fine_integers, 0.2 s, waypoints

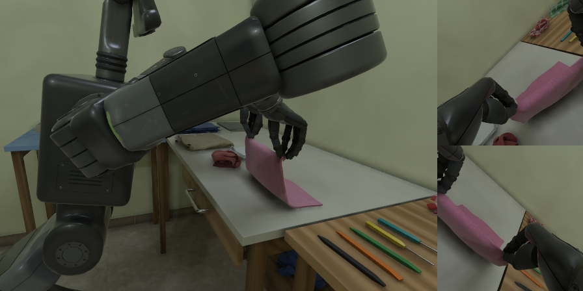R 468 -92 960, 8 1 -100, 98 18 8, 0, tips 15 39 125, 21 51 126, 5 53 126, -13 47 121, -28 49 110. L 471 120 960, 8 -1 -100, -99 10 -8, 0, tips 15 -42 124, 21 -48 125, 4 -53 126, -12 -47 121, -28 -49 109. Base. Camera 136 -632 1139, 27 93 -26, 96 -27 4
46794,-9211,96042,19772,23743,941,0,1520,3883,12484,2085,5066,12575,466,5308,12644,-1260,4718,12119,-2777,4868,10965,47076,11982,96033,-20736,22845,-898,0,1508,-4168,12390,2099,-4846,12494,412,-5306,12635,-1234,-4669,12143,-2789,-4876,10919,0,0,0

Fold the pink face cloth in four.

45673,-9224,95013,19785,23784,857,0,1981,7261,10750,1934,3133,11665,516,4231,12068,-1258,4701,12110,-2770,4864,10965,45916,12005,95015,-20765,22889,-825,0,1891,-7203,10813,1921,-3297,11685,474,-4137,12084,-1228,-4685,12110,-2781,-4951,10918,-5,4,0
